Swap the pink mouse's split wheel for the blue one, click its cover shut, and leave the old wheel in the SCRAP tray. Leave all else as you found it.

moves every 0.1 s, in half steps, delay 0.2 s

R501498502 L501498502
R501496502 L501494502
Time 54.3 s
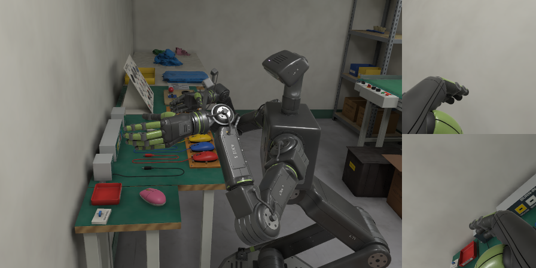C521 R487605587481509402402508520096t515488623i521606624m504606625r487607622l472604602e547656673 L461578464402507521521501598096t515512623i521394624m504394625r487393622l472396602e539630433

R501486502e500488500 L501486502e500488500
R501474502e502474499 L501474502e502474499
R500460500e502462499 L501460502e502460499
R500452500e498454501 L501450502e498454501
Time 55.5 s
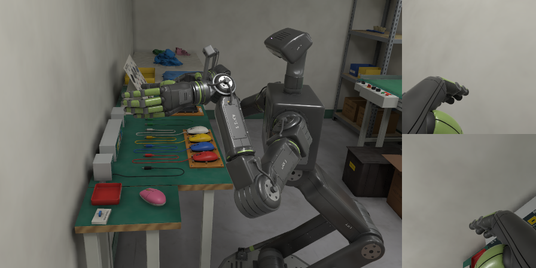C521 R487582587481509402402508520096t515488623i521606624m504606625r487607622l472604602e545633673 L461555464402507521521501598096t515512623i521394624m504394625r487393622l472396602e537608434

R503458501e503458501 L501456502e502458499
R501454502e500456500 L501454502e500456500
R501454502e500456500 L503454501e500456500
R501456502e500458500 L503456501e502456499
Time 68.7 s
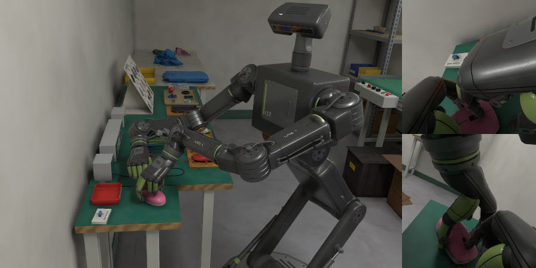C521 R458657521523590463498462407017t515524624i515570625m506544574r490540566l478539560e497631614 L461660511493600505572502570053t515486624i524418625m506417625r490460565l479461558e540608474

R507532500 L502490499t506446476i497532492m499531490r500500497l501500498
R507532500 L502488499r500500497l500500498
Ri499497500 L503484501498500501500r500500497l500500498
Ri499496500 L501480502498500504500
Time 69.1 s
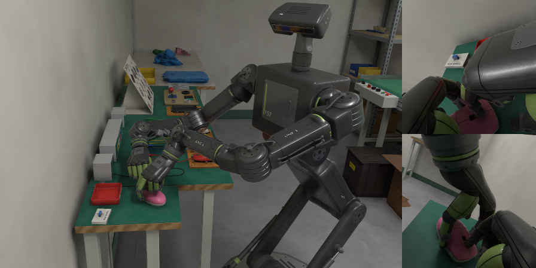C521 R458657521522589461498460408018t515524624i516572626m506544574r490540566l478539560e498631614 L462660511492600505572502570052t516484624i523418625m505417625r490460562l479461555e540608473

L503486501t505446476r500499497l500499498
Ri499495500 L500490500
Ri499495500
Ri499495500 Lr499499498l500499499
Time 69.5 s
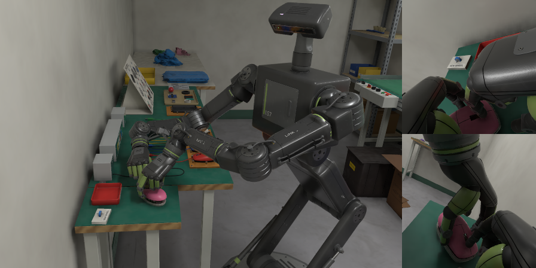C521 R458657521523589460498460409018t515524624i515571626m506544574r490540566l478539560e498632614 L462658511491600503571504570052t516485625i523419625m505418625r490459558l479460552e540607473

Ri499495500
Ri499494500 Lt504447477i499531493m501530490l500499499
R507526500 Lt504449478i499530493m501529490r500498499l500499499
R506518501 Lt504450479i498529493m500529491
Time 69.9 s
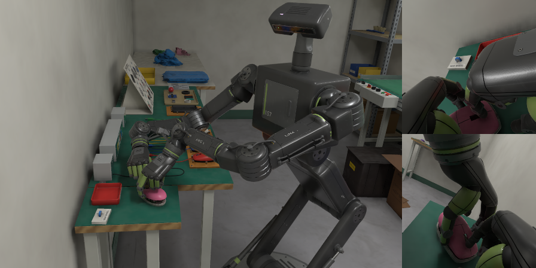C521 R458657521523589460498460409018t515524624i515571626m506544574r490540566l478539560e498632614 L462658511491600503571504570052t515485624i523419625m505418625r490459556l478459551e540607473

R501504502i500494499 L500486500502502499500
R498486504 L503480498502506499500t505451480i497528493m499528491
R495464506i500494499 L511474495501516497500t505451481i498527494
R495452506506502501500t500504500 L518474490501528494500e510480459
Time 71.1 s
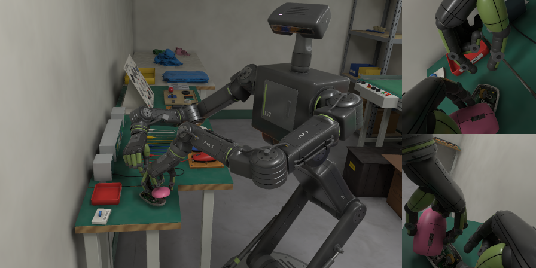C521 R456645521527591469469478407002t516534623i516559624m506544574r490540565l479539559e493625616 L472653507508600502600492505050t515485624i524421625m506418625r490457556l478458551e548601453

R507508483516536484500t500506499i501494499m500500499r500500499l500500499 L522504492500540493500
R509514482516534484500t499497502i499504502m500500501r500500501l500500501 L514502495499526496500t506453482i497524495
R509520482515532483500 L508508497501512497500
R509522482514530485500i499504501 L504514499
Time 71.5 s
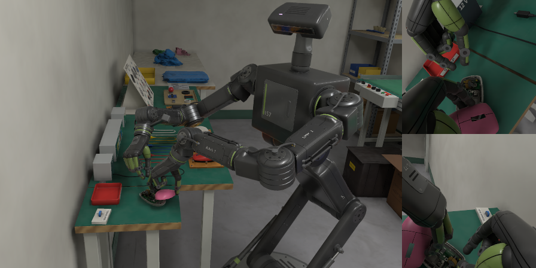C521 R457647517531591473445494417000t515536623i516557624m506543574r490540565l478539559e492625614 L476654506513599499596487475050t515485624i524421625m506418625r490457556l478458551e551599450

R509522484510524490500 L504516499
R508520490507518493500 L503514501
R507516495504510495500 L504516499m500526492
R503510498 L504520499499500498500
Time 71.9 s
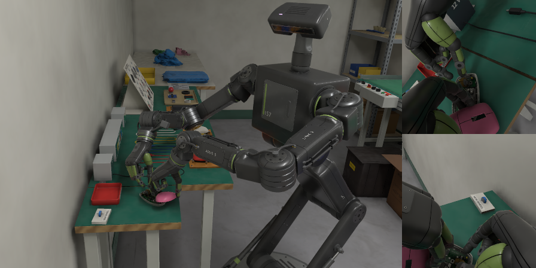C521 R458652514534591474430505428005t515532625i515561625m506544575r490540566l478539560e493627610 L476656505513599499596487473050t516485624i524421625m506419625r490457556l478458551e551601450

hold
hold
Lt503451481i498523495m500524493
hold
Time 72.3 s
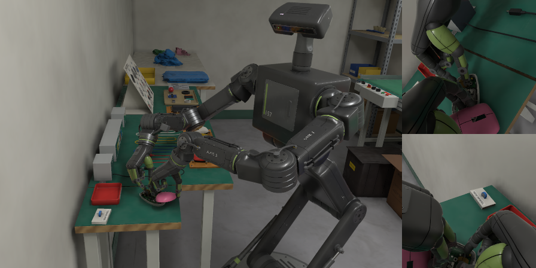C521 R459654514534590474429506429005t515532625i515561625m506544575r490540566l478539560e493627610 L476656506512599499596489473050t516486624i524422625m505420624r490457556l478458551e552601450

hold
hold
R500498500 L506518498
hold
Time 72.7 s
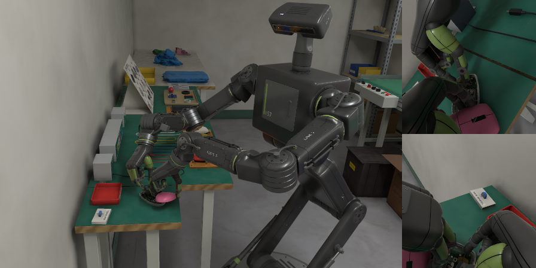C521 R459654514534590474429506429005t515532625i515561625m506544575r490540566l478539560e493627610 L476656506511599499596489473050t515487624i524423625m505420624r490457556l478458551e552601450

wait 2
R500506500502498499500
R502514499
R502514499
R503510501
hold
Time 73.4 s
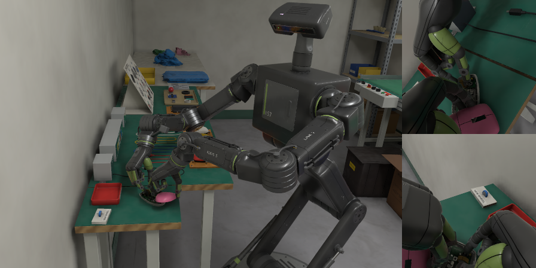C521 R459656514535590475430507429005t515532625i515561625m506544575r490540566l478539560e493628609 L476656506511599499596489473050t515487624i524423625m505420624r490457556l478458551e552601450

R500502500
Rt500507500i500495500
hold
R503500501t500507499i500495500
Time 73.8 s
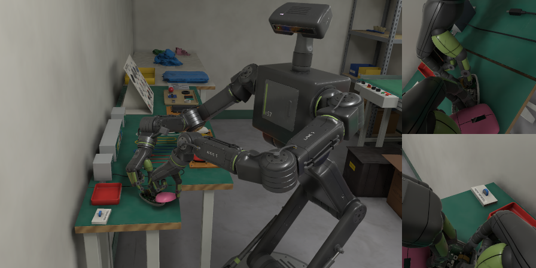C521 R458657514535590475430507429004t515533625i516560625m506544575r490540566l478539560e493628609 L476656506511599499596489473050t515487624i524423625m505420624r490457556l478458551e552601450

Rt500502499i500496500
Rt501505498i501495498m500500499r500500499l501500499
Rt501509497i502490496m500500497r500500497l501500497
Rt502513496i503487495
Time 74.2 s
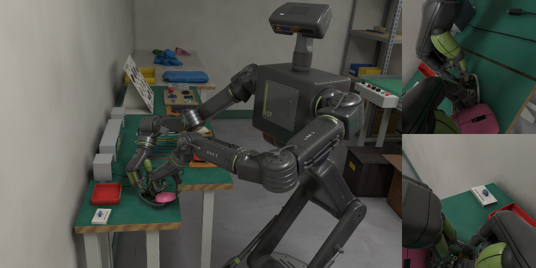C521 R458656514535590475430507429000t515539624i516558626m506544574r490540566l478539560e493628609 L476656506511599499596489473050t515487624i524423625m505420624r490457556l478458551e552601450

Ri502486495m500500497r500500497l501500497
Rm500500497r500500497l501501497
Rt501511496m500500497
R503498501m500500497r500500497l500500498
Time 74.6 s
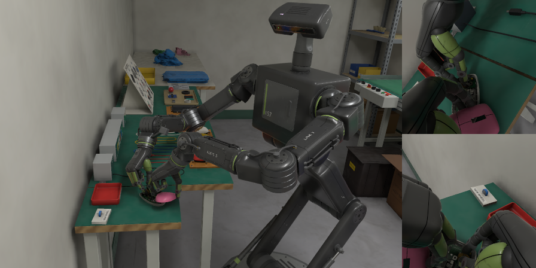C521 R459656514535590475430507429000t516540624i516558626m506544571r490540562l479539556e493628609 L476656506511599499596489473050t515487624i524423625m505420624r490457556l478458551e552601450

Rm500500497r500500497l500500498 Lt505450481i497522495m501523494
R503496501
R503492501m500500497r500501498l500501498
R502490499
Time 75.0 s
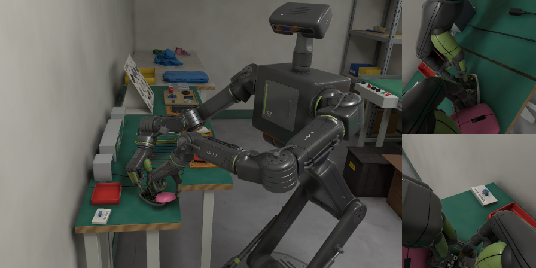C521 R459656514535590475430507429000t515541624i516558626m506544567r490540559l479540553e493628609 L476656505511599499596489473050t515487624i524423625m506420624r490457556l478458551e552601450

R502488499m500500497r500501498
R500488500t501509497i502488496r499501499l500501499
R498488501t500505498i501492497m500501498
R500488500t500504499i501493498m500501500r499502500
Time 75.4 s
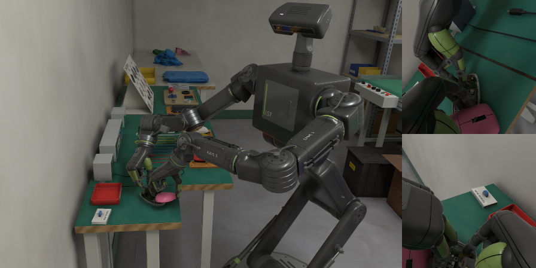C521 R459655514535590475430507429000t515540624i516558626m507544564r490541557l479541552e493627609 L476656505511599499596489473050t515487624i524423625m506420624r490457556l478458551e552601450

Rm500500501r500501501l500500501
Ri501494498
Rm500499502r500500501
hold
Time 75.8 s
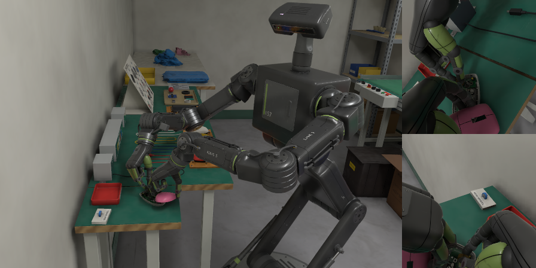C521 R459653514535590475430507429000t515539624i516557626m507544564r490542558l478541552e492627609 L476656505511599499596489473050t515487624i525423625m506420624r490457556l478458551e552601450

R500496500 L506516498
R497490499 L506510498
R489484498498504504500 L506500498
R463478496494514512500 L505488494501494497500m499524493
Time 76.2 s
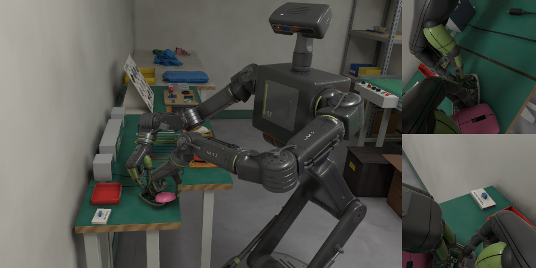C521 R458653514535590475430507429000t515539624i516557625m507544566r490542558l478541553e492627609 L476656505512599499596488473050t515487624i524423625m506420624r490457556l478458551e552601450

R438476494491522518500 L504474488504488499500
R417480492487530524500 L502472474513476505500
R406490487485536527500t501506498l501500501 L500480461520462511500
R408508486485536527500t501507498i501493498l501500500 L499492452524456513500
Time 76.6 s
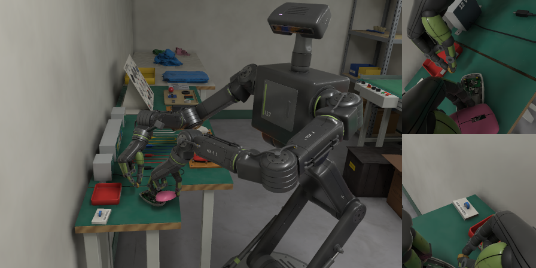C521 R448649513523592467422497437000t515539624i516557625m507544566r490542558l478541553e492626609 L476653504512599502597489479050t515486624i524422625m505419625r490457556l478458551e552600448

R419524488487532526500t501509497i501492497m500501499r500500499 L497494453524456513500e542520473
R444536493491522518500t501510497i501490497m500501498r500501498l500500499 L499498464518464509500e532514480
R471540496495512511500t501511496i502489496l500500499 L501496477512476506500
R490532500t502512496i502488496m500500498l500501499 L500496490505488504500
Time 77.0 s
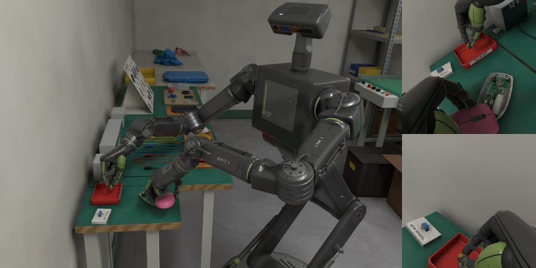C521 R427653510495589455412475460000t515540624i516557625m507545565r490542557l478541552e494631603 L475652494499598522599498511050t515486624i523422625m505419625r490457556l478458551e562604441

R498518501498502501500t501508497i501492497
Rt501505498i500496498
Rm500500501r500499501l501499501
Rm500500502 Lt505452482i498523495m501526492
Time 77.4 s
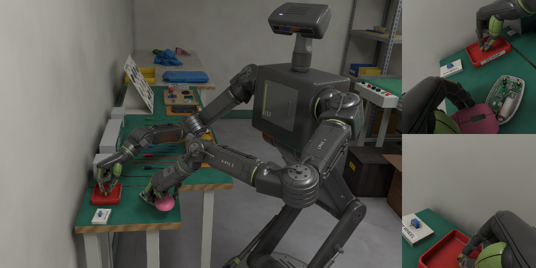C521 R425658510493589454411473462000t515540624i516556625m507545563r490543556l478542551e496632602 L474651493496597524599500517050t515486624i523422625m505419625r490457556l478458551e563605441

Ri501495499r500499502
hold
hold
R504498499
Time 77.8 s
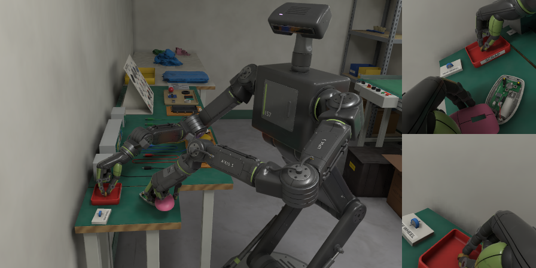C521 R425658510493589454411474462000t515540624i516557626m507545565r490542558l479541552e496632602 L474651493496597524599500516050t515486624i524422625m506419625r490457556l478458551e563605441

L503500501
hold
hold
hold
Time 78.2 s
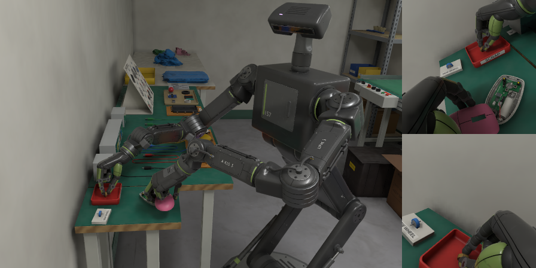C521 R425658510493589454411473462000t515540624i516557626m507545565r490542558l479541553e496633602 L474652493496597524599500516050t515486624i524422625m506419625r490457556l478458551e563605441

Rt501502499i500497499
Rt500499500i500499500
Rt500498500i500502500
Rt500496500i500504500
Rt500489500i499511499m500500502r500500502l500500502
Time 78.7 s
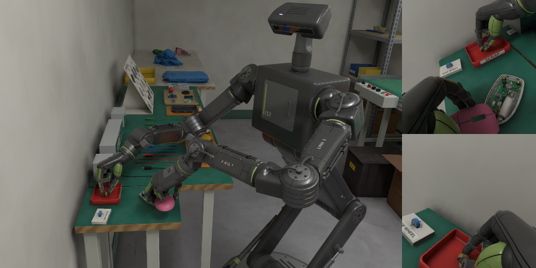C521 R425658510493589454411474462000t515539624i516558626m507545565r490542558l479541553e496633602 L474652493496597524599500516050t515486624i524422625m506419625r490457556l478458551e563605441

Rt500488501i499509500r500500503l500499504
Rm500498505r500500504
Rt500496500l500500503
Rt500499500m500500503r500500502l500500502
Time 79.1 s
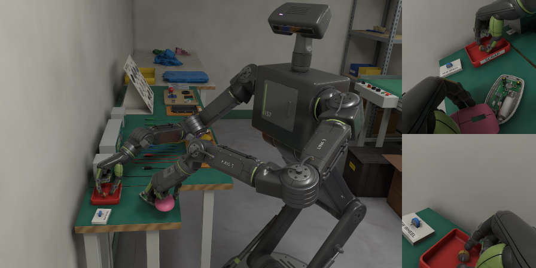C521 R425658510493589454411474462012t515528624i515567625m507545567r490542561l478540555e496633602 L474652493496597524599500516050t515486624i524422625m506419625r490457556l478458551e563605441

Rm500500502r500500502
R502494499i500499500m499500502l500500501
R503488501m499500502l500500501
R503476498500502500500m500500502r500499501
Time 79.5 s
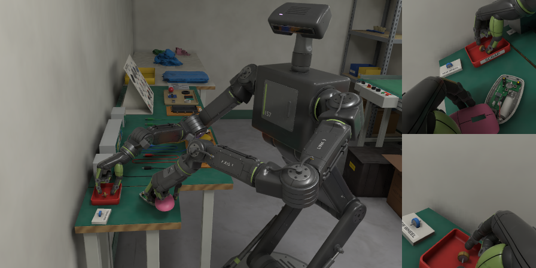C521 R425658510493589454411474462014t515526625i515568626m507543571r490542564l478540558e496632602 L474652493496597524599500516050t515486624i524422625m506419625r490457556l478458551e563605441

R502466492502504499500m500500502
R505466472503510493500t500503499i500497499m500501502r500499501l501499501
R506474445503522486500t501508498i501492498m500501500r500499500l501499500
R506486421505532479500t500503500i500497500m500501501r500499501l501499501e492484394
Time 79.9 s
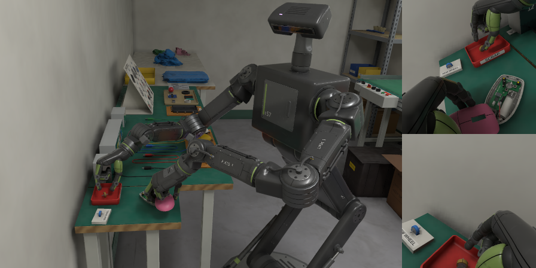C521 R425652507493589455409476465013t515527624i515567625m506543573r490541565l478540559e495631598 L474652493496597524599500516050t515486624i524422625m506419625r490457556l478458551e563605441

R507494405509538474500t500505499i500495499m500500499r500500499l500500499e493468371 L502498499501500502500
R510500408507538475500t501508498i501492498m500500497r500500497l500500497
R510508423505532479500t500500501i500499500m500500501r500500501l500500501
R506514449505522487500t500496501i499505501r500500502
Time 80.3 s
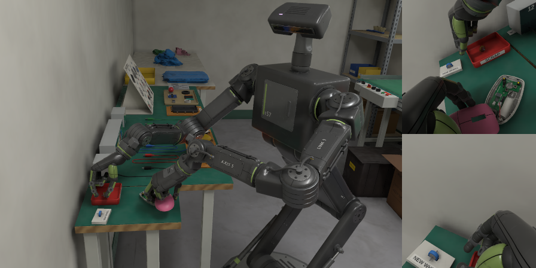C521 R426651489498592461401493489003t515534623i516559624m506544572r490540564l478539558e494626574 L474652493496597524599500516050t515486624i524422625m506419625r490457556l478458551e564606441

R505512475503512493500m500500502r500500502l500500502
R503508493
R501504502
hold
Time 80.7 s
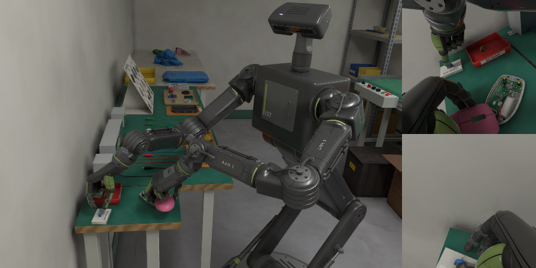C521 R427654482500593463400500500008t515530624i515564625m506544574r490540566l478539560e495622563 L474652493496597524599500516050t515486624i524422625m506419625r490457556l478458551e564606441

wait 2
Lm499526491
hold
R501496504
hold
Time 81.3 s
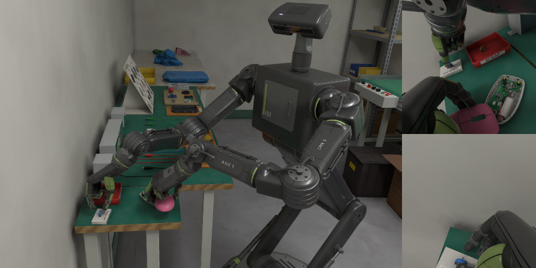C521 R427654482500593463400500500009t515530624i515564625m506544574r490540566l478539560e495622563 L474652493496597524599500516050t515486624i524422625m506419625r490457556l478458551e564606441

hold
hold
R504504499500498500500t500501500
R506512498t500505499i501495499m500500498r500500499l501500499
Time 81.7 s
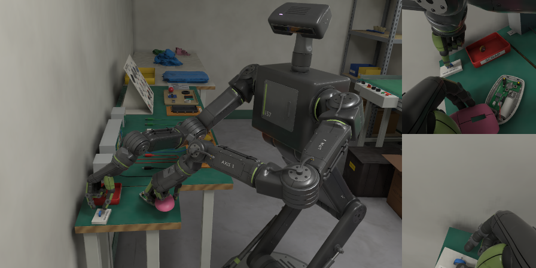C521 R427654482500593463400500500009t515530624i515564625m506544574r490540566l478539560e495622564 L474652493496597524599500516050t515486624i524422625m505419625r490457556l478458551e564606441

R506514498500498500500t500501500i500500501m499500500r500501500l501500500
R506510498t500504499i500497499m500500499r500500499l500500499
R504504499t500499501i500500501m500500501r500500501l500500501
Rt500501500i500497499r499500500l500501500
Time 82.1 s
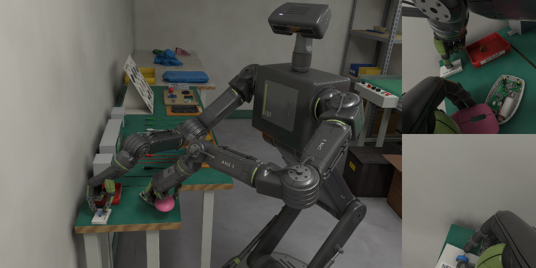C521 R428657482501593463400500498005t515533623i516562625m506544573r490540566l479539559e496623564 L474652493496597524599500516050t515486624i524422625m505419625r490457556l478458551e564606441

Rt500505499i501494499m500500498r500500498l500501498
Rt500501500i500499500m500500501r499500500l501500500
Rt500504499i500496499m500500499r500500499l500500499
Rt500504499i500496499m500500497r500500497l500500498
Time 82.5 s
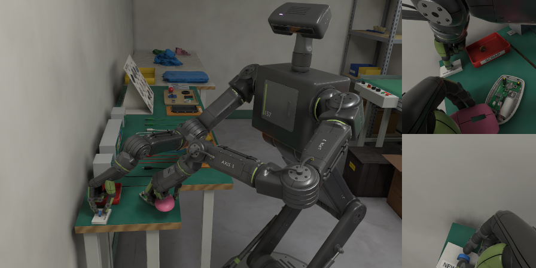C521 R428658482501593463400500498000t516536623i516558624m506544573r490540564l479540558e496623564 L474652493496597524599500516050t515486624i524422625m505419625r490457556l478458551e564606441

Rt500506498i501494498m500500497l501500497
Rt499496501i499504501m500500502r500500502l501499502
Rt500499500i500501500m500500503r500500503l500499503
Rt501504499i501497499m500500499r500501500l500501500
